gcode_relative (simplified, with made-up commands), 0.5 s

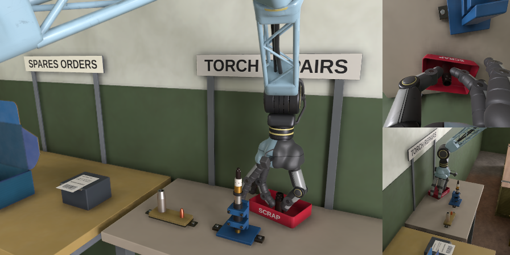R 841 186 47, 0 0 -100, -24 97 0, 14, tips 0 -19 174, 30 95 177, 0 19 178, -30 95 177. Camera 204 -315 456, 57 79 -25, 81 -59 -3

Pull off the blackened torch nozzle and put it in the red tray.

G91 G1 X0.0 Y0.0 Z0.0 A0.0 B0.0 C0.0 S24.2
M100 (thumb) 0.0 -10.1 1.4
M100 (index) 0.0 4.9 -2.6
M100 (middle) 0.0 12.1 0.9
M100 (ring) 0.0 4.9 -2.6
